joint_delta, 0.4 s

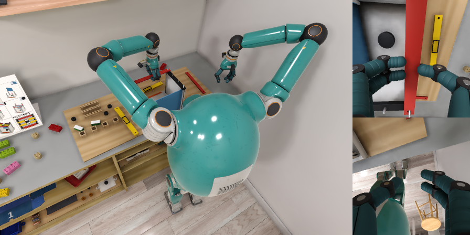R joints -19 140 36 129 127 -62 145, 298 -242 261, 2 1 -100, -6 -100 -1, 31, tips 0 -25 145, 12 23 147, -12 23 147. L joints 111 55 -94 99 -73 77 76, 463 125 235, 5 1 -100, 97 22 5, 16, tips 0 18 129, 12 -15 130, -12 -15 130. Torso joints 488. Base. Camera -372 370 1001, 54 -28 -79, -37 -93 8

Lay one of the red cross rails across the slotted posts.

R500500500500500500500499t500501500i500499500m500499499 L500501501500500501500504t500503500i500497500m500497500 B500500500
